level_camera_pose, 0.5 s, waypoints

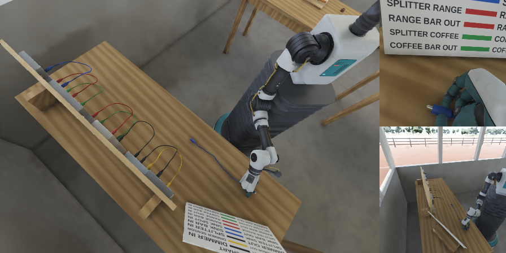R 444 995 48, 35 89 -29, -64 0 -77, 1, tips 18 34 106, 19 58 108, 7 44 64, -10 41 57, -22 41 52. Base. Camera 1009, 10 92 38, 99 -11 0
R611749262535589471436500423001t500500500i500500500m500500500r500500500l500500500 B500500500

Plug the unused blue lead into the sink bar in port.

R612722263541583464434500425000t500503499i500495498m500501499r499501499l500500499
